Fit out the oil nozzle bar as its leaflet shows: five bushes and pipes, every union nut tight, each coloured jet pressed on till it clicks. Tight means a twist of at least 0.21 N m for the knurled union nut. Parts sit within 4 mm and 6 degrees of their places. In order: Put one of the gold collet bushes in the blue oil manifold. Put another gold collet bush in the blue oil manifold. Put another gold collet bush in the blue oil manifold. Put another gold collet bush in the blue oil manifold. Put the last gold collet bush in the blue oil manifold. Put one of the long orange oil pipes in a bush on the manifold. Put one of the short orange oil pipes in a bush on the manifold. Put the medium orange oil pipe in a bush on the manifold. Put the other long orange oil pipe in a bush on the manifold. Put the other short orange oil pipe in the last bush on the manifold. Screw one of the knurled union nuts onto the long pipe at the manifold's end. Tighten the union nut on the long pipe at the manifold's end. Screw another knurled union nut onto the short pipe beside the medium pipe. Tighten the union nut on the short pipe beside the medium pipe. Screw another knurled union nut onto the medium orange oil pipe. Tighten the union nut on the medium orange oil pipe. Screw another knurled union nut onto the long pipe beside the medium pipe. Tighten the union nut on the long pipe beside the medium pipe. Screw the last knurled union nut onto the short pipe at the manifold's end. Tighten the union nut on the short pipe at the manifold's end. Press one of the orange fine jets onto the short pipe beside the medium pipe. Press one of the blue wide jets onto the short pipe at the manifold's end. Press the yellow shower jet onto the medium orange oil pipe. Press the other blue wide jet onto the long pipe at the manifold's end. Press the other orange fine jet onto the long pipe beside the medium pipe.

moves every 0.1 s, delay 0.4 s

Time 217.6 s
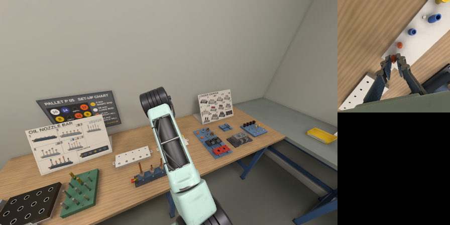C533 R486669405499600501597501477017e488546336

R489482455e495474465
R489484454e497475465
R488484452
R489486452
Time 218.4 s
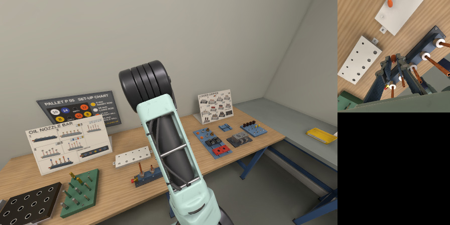C533 R477651371499600501597501477017e487521309

R498501475
R500503489
R500501497
hold
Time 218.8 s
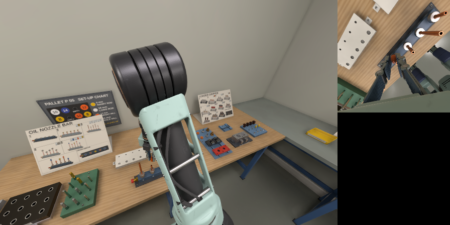C533 R473647351499600501597501477017e491513294

hold
R500503500
R500506500
R500506500
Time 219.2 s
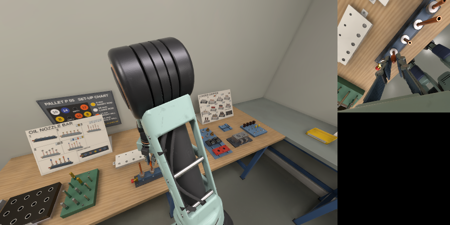C533 R473647346499600500597501477017e493511291

R500506500
R500507500
R500508499
R500510499
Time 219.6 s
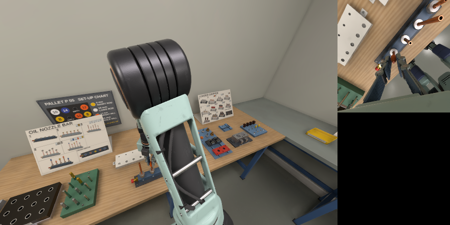C533 R473649346500600500597500477017e492512292

R500511500
R501510500
hold
R501503499
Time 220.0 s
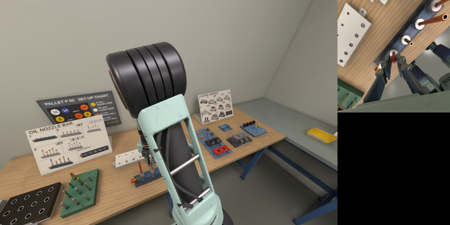C533 R473651346499600501597501477017e491513293

R500502499
R500501500
hold
hold
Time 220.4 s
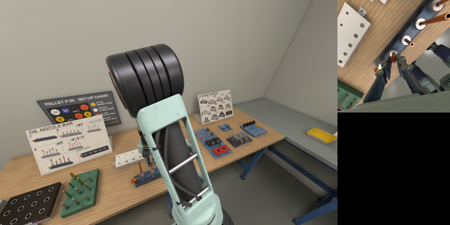C533 R473652346499600501597501477017e490513295

R500501500500500500513
hold
hold
hold
hold
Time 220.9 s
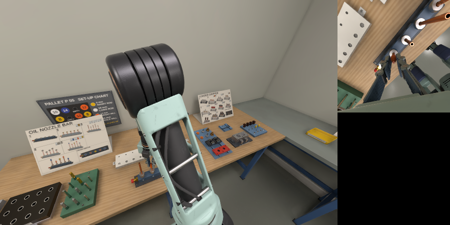C533 R473652346499600500597501477017e490513294

hold
R500494500
R500482500
R503473503
R507471509500499500500
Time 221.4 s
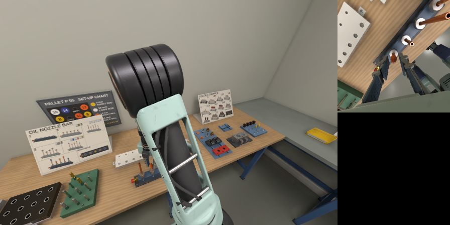C533 R473653346499600500597501477030e490513294

R514479520499498499500
R522489533499498499500
R528499540500497500500
R530506542500497500500
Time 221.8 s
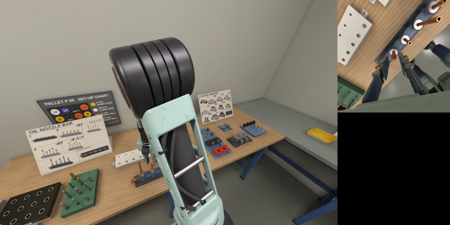C533 R474646347499600501597501477030e494511290

R530510542500497500500
R529513543501497500500
R528514542501497500500
R528515540501497500500
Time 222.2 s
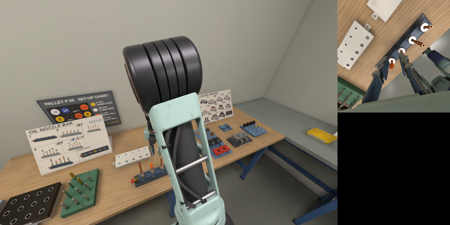C533 R482640359500600500598500481030e496512295

R528516540501498500500e501522534
R528517541501498500500
R527519541501497499500
R526519540501497500500
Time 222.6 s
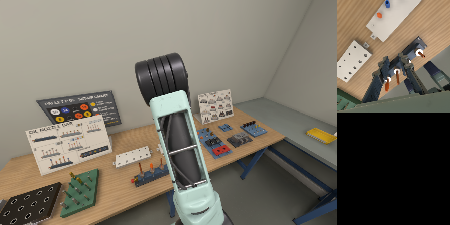C533 R495645377499600499599501485030e496519310

R526520540501497500500
R526521540502497500500
R522521535
R516518528501498500500
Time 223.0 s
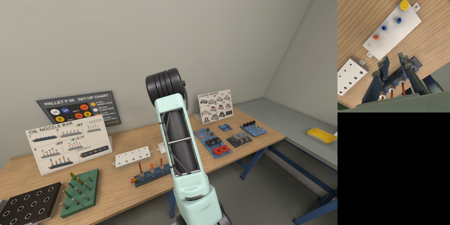C533 R507653395500600499599500489030e497530326

R508513518
hold
R500501501
hold
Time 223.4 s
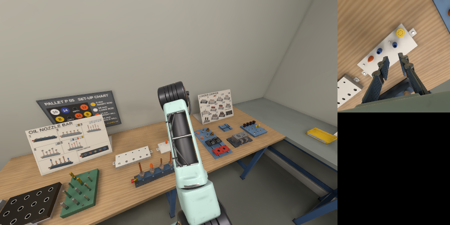C533 R518662411499600499600501493030e504543340

hold
R500508501
R500516500
R500520500
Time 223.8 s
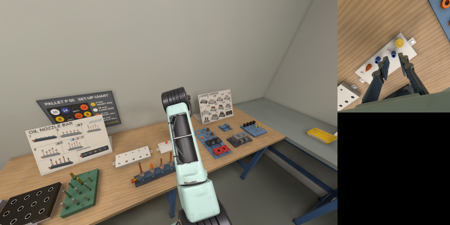C533 R520665416499600500600501494030e506548344

R500518500
R500513500
R499509500
R499505500
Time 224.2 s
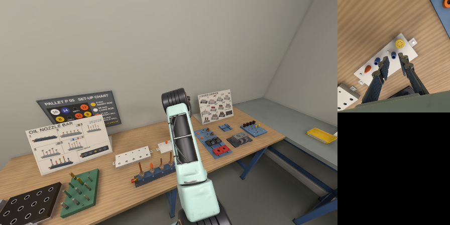C533 R520669416499600500600501494030e506550345

hold
hold
hold
R500500500500500500470
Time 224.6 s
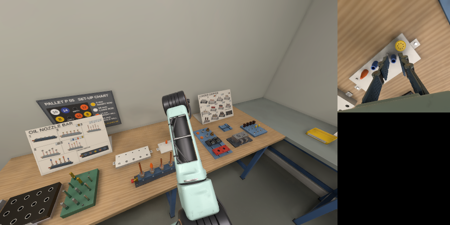C533 R520675416499600500600501494030e506553346

hold
hold
hold
hold
hold
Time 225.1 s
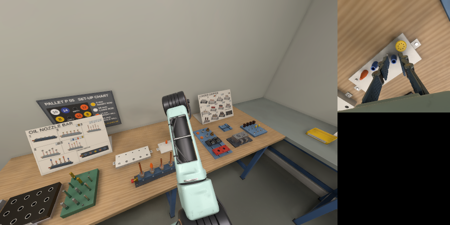C533 R520675416499600500600501494029e506554346

R500494500
R500484500
R499475494
R498469485
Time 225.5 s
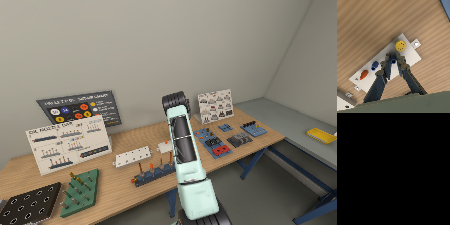C533 R520675416499600500600501494017e506554346

R498468473
R497470462
R496474455
R496477451
